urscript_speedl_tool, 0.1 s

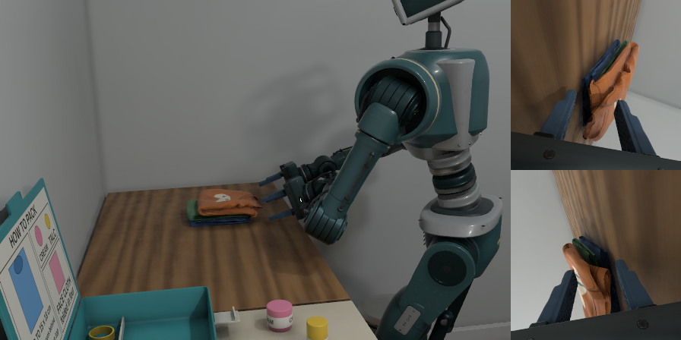R 15 532 1828, -93 33 -15, 33 94 3, 47. L 24 526 1633, -88 38 29, -36 -93 12, 47. Base. Camera 579, -1 24 97, 100 3 0

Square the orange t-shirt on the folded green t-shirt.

speedl(in_tool([-0.064, 0.001, -0.007, 0.12, 0.00, -0.03]), a=5) # right
rq_move(143) # right
speedl(in_tool([-0.066, -0.015, -0.007, -0.19, 0.41, -0.17]), a=5) # left
rq_move(142) # left
set_base([0.000, 0.000, 0.00])
